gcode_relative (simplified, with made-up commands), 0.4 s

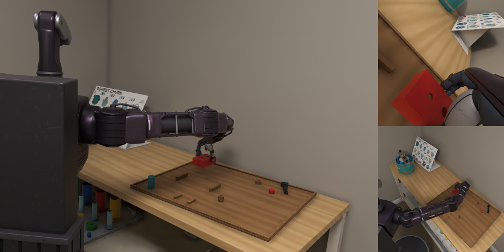R 590 -426 81, 17 -15 -97, 65 76 0, 52, tips 12 7 104, 20 72 106, 5 73 105, -8 35 47, -18 35 43. Base. Camera -867 -418 547, 97 5 -22, 7 -100 7

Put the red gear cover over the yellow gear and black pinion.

G91 G1 X-0.2 Y-0.4 Z-0.1 A0.0 B0.0 C0.0 S37.7
M100 (base) 64.4 105.5 -5.3
